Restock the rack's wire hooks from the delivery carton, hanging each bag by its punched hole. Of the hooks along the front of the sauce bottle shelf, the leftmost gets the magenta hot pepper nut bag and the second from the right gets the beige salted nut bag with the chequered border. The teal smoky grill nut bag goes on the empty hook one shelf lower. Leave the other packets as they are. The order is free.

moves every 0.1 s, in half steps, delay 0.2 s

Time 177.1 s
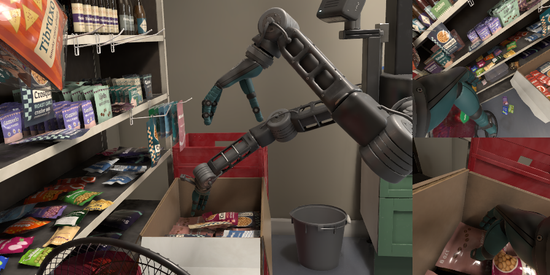C512 R480671704475597504518500598063t515508624i521586626m504586625r487586622e566579681 L512544511500600500600500492096t515512623i521394624m504394625r487393622e583552456

R549484488496500481500
R545484490497500483500
R539484491498500485500
R531488494497500488500
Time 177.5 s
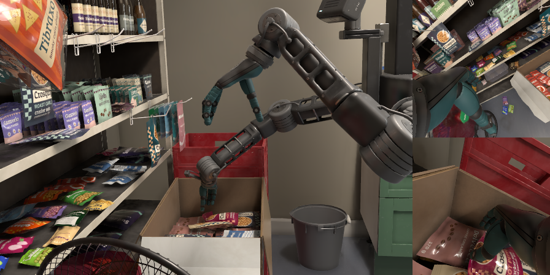C512 R490667701488599502518500598064t515507624i521586626m504586625r487587622e569573689 L512544511500600500600500492096t515512623i521394624m504394625r487393622e583552455

R517494497
hold
R500500500
hold
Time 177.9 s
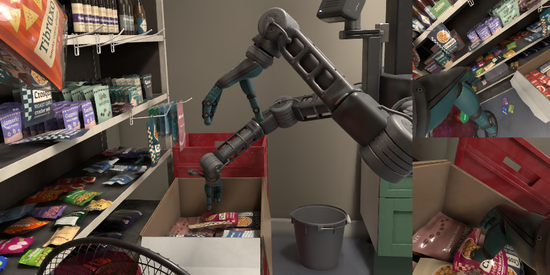C512 R495665700493600501518500598064t515507624i521586626m504586625r487587622e570571692 L512544511500600500600500492096t515512623i521394624m504394625r487393622e583552456

R500500496499498498500
R500500479501492497500
R500498461501486497500
R500498444500482496500
R498498437500480496500
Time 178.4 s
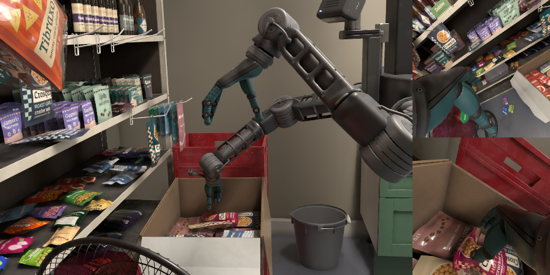C512 R495665697494600501514500599064t515507624i521586626m504586625r487587622e570570691 L512544511500600500600500492096t515512623i521394624m504394625r487393622e583552456

R499498434500478496500
R499500434501478495500
R500508440500480496500
R500516447500484496500
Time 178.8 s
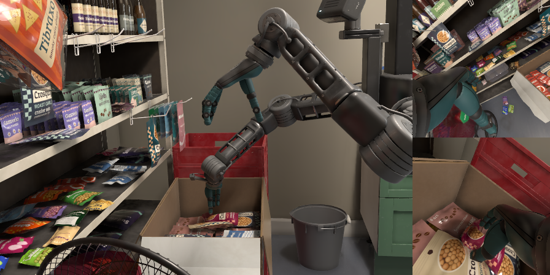C512 R495664684497600500498500600064t515507624i521586626m504586625r487587622e568569688 L512544511500600500600500492096t515512623i521394624m504394625r487393622e582552456

R503524461501490497500
R503528473499494498500
R502526480499496498500
R501520486500496500500
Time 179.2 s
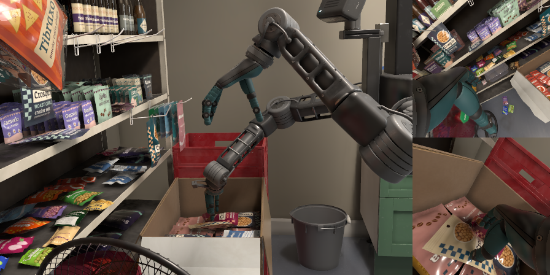C512 R495668673500600500488500599064t515507624i521586626m504586625r487587622e566572684 L512544511500600500600500492096t515512623i521394624m504394625r487393622e582552456

hold
hold
hold
R500500500
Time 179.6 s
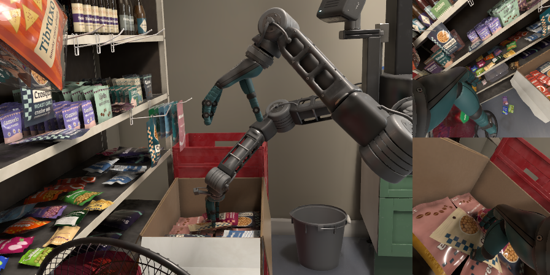C512 R495672671500600500486500599064t515507624i521586626m504586625r487587622e566573682 L512544511500600500600500492096t515512623i521394624m504394625r487393622e582552456

hold
hold
hold
hold
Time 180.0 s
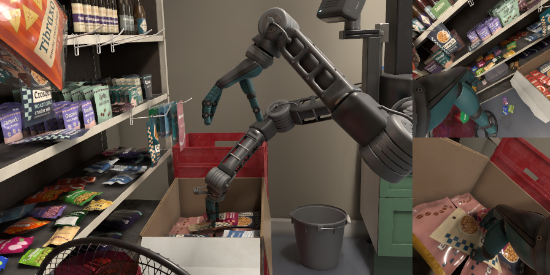C512 R495672671500600500486500599064t515507624i521586626m504586625r487587622e566573682 L512544511500600500600500492096t515512623i521394624m504394625r487393622e583552456

hold
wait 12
R500502500
R500506500
R500510500
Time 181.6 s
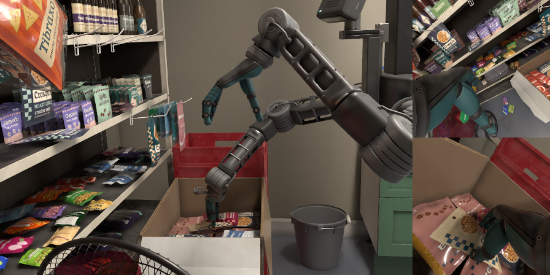C512 R495672671500600500486500599064t515507624i521586626m504586625r487587622e566573682 L512544511500600500600500492096t515512623i521394624m504394625r487393622e583552456

R501512502
R501512502
R500510500
R500510500
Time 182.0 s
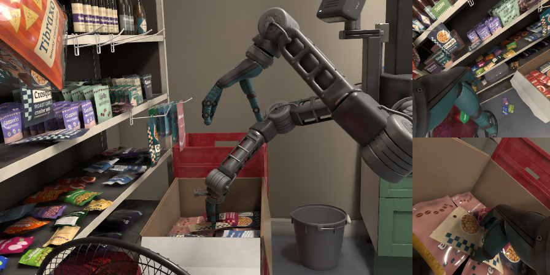C512 R495674671500600500486500599064t515507624i521586626m504586625r487587622e565575681 L512544511500600500600500492096t515512623i521394624m504394625r487393622e583552456

R500512500
R500512500
R500510500
R501510502
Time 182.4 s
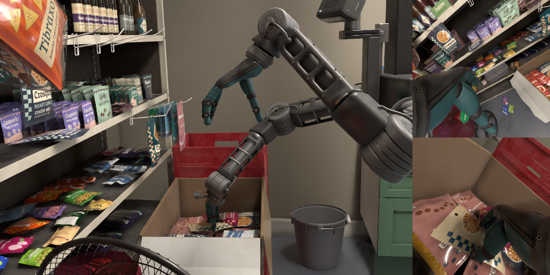C512 R495676671500600500486500599064t515507624i521586626m504586625r487587622e565576680 L512544511500600500600500492096t515512623i521394624m504394625r487393622e583552456

R501512502
R500500500
Rt499501500i501501499
hold
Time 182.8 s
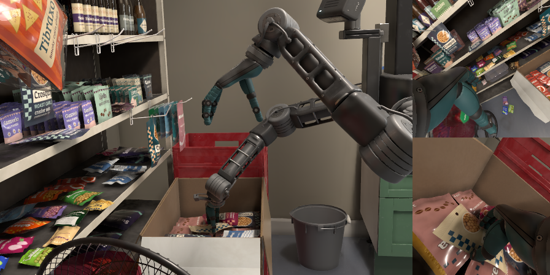C512 R495678671500600500486500599064t515507624i521586626m504586625r487587622e565577680 L512544511500600500600500492096t515512623i521394624m504394625r487393622e583552456

hold
hold
Rt501500500i499500501
hold
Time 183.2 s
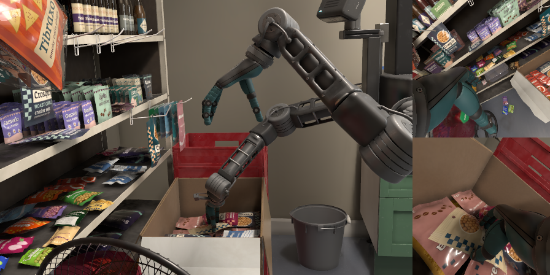C512 R495677671500600500486500599064t515507624i521587625m504586625r487587622e565577680 L512544511500600500600500492096t515512623i521394624m504394625r487393622e583552456

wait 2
R500500493
R501500486
R501500481
R501500481
R501500481
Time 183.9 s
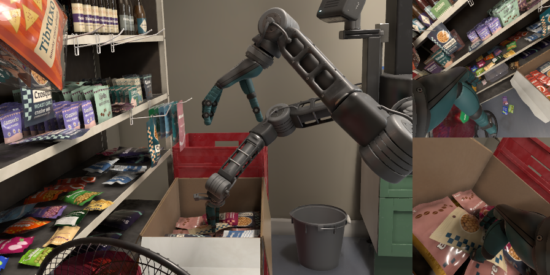C512 R495677670500600500486500599064t515507624i521586626m504587625r487587622e565577679 L512544511500600500600500492096t515512623i521394624m504394625r487393622e582552456

R500500479500502500500
R500500479
R500500484
R500500484
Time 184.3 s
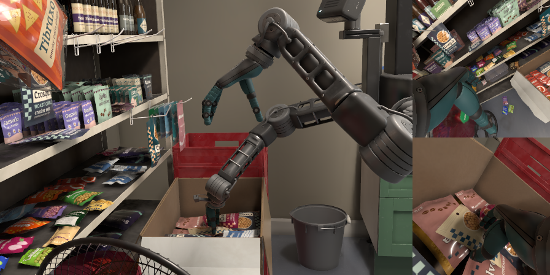C512 R495677665500600500487500599064t515507624i521586626m504587625r487587622e564577676 L512544511500600500600500492096t515512623i521394624m504394625r487393622e583552456

R498500485
R498502489
hold
R502500499m499497500
